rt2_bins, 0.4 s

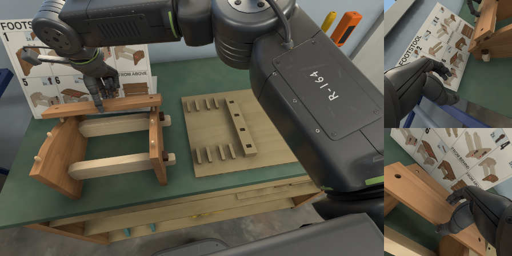R 513 117 919, -41 2 -91, 91 -8 -42, 51, tips 13 6 105, 20 70 105, 6 70 105, -9 36 47, -18 35 43. L 559 416 950, 0 0 -100, -71 71 0, 42, tips 12 -12 104, 20 -67 105, 6 -67 105, -8 -34 55, -18 -33 50. Base. Head -13 53. Camera 137 -25 1270, 57 -13 -81, -22 -98 0

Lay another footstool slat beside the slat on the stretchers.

0 125 128 123 128 126 128 140 128 128 128 128 128 128 128 128 128 128 128 128 128 128 128 128 128 128 128 128 128 120 128 128 128 128 128 128 128 128 128 128 128 128 128 128 128 128 128 128 128 128
